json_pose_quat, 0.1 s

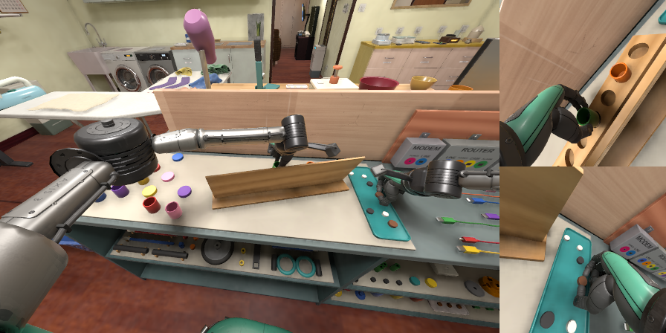R 563 -314 11, 0 0 -100, 98 -18 0, 9, tips 17 30 106, 18 64 108, 6 43 74, -10 40 66, -22 39 60. L 587 16 75, 0 21 -98, -100 1 0, 31, tips 15 -23 124, 24 -69 125, 6 -70 125, -10 -42 56, -22 -41 51. Base. Head 12 34. Camera 159 17 464, 71 17 -68, 20 -98 -3
{"right": {"position": [0.563, -0.314, 0.011], "rotation": [0.001, 0.768, 0.640, 0.002], "gripper": 0.009, "thumb": [0.017, 0.030, 0.106], "index": [0.018, 0.064, 0.108], "middle": [0.006, 0.043, 0.074], "ring": [-0.010, 0.040, 0.066], "little": [-0.022, 0.039, 0.060]}, "left": {"position": [0.587, 0.016, 0.075], "rotation": [0.074, -0.701, 0.706, 0.072], "gripper": 0.031, "thumb": [0.015, -0.023, 0.124], "index": [0.024, -0.069, 0.125], "middle": [0.006, -0.070, 0.125], "ring": [-0.010, -0.042, 0.056], "little": [-0.022, -0.041, 0.051]}, "base": [0.000, 0.000, 0.000], "head": [0.202, 0.586]}

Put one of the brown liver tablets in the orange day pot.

{"right": {"rotation": [0.002, 0.768, 0.640, 0.002], "gripper": 0.005, "index": [0.019, 0.058, 0.108], "middle": [0.006, 0.044, 0.074], "little": [-0.021, 0.039, 0.060]}, "left": {"position": [0.586, 0.014, 0.070], "rotation": [0.075, -0.701, 0.706, 0.072], "gripper": 0.017, "thumb": [0.016, -0.035, 0.122], "index": [0.023, -0.062, 0.124], "middle": [0.006, -0.065, 0.124], "little": [-0.021, -0.040, 0.051]}}
